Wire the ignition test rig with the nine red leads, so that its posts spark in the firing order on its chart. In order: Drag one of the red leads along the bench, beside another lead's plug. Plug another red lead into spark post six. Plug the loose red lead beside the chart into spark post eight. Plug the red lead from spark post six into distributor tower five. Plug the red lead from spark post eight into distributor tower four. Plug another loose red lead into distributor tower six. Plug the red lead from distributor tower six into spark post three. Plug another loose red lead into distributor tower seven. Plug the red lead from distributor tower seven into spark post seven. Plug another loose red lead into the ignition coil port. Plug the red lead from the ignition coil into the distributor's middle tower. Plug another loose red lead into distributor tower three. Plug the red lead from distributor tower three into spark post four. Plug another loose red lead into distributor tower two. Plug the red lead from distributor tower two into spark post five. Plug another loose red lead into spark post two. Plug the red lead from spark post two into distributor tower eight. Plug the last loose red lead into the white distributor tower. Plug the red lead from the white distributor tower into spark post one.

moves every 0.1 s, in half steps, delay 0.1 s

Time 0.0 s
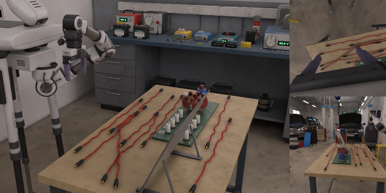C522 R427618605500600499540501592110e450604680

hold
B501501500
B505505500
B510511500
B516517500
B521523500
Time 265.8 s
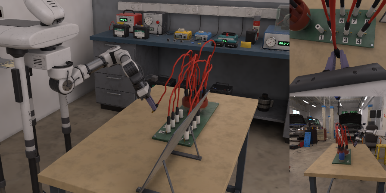C522 R518671640554584494490499400014e460625728

R575490539493524466500
R572490537490524466500
R572490531490524466500
R575490525489522468500
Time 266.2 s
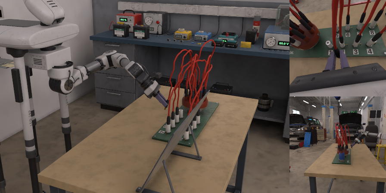C522 R532669648570569480474499403014e452633739

R574492517490520472500
R570494510492516476500
R554496506494512483500
R536498503497508489500
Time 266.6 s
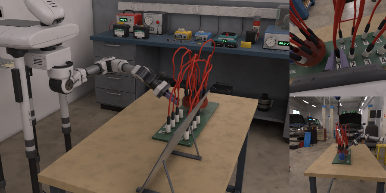C522 R547667652578553467462500408014e448643744

R517498502
hold
hold
hold
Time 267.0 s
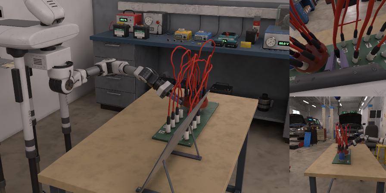C522 R550667652579550465459500409014e448646744

hold
hold
hold
hold
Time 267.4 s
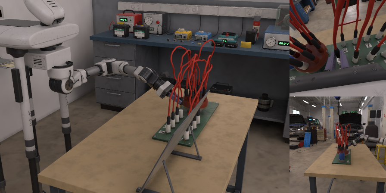C522 R550667652579550465459500409014e448646744

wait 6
R501514501e499504501
R503526503e499510501
R503530503
R501522501
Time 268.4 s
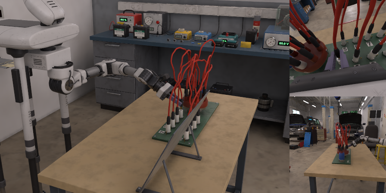C522 R550670653579550465459500409014e448647744

R500518500
R500522500
R500528500499500501500
R501530499
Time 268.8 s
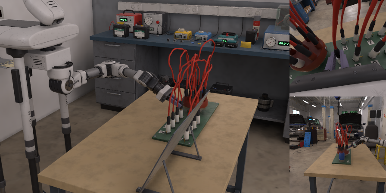C522 R550673653579550465459500409014e448650744

R501526499
R501530499
R503532497
R503522497
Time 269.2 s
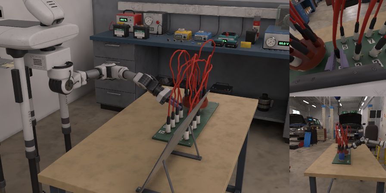C522 R550675653580548464459500409014e448653745

R503512497
R503500497
R503498497
hold
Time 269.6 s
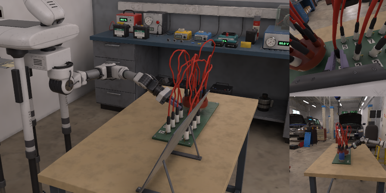C522 R550675653579550464459500409014e448653745

hold
R501498499500500500512
hold
hold
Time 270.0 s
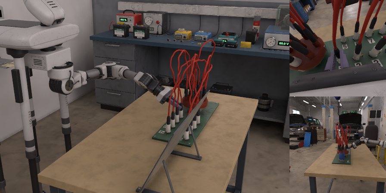C522 R550675653579550465459500409016e448652745

hold
R493496502
R478488509e485482513
R460474517500500500540
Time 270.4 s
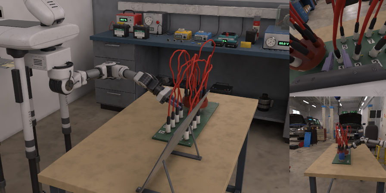C522 R549674653579550465459500409026e448652745

R443460526500500500540
R431450531500500500529
R424440536
R421434536
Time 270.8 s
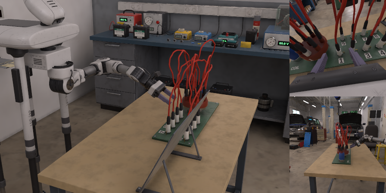C522 R537666659579550465460500409069e439646751

R421432536e424452533
R429436533e426452527
R439444528
R454460520
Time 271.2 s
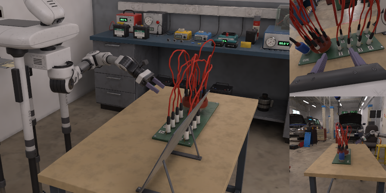C522 R522653665579550465460500409069e425638757

R469472513
R483484506
hold
hold
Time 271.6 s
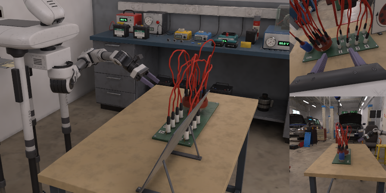C522 R517647668579550465459500409069e417635759

R500500500
hold
hold
hold
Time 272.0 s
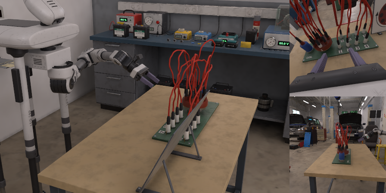C522 R516647668579550465459500409069e417635759

hold
hold
hold
hold
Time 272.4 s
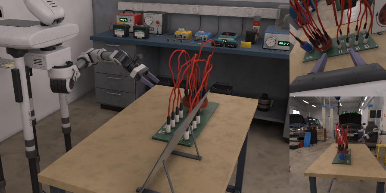C522 R516647668579550465459500409069e417635759

done
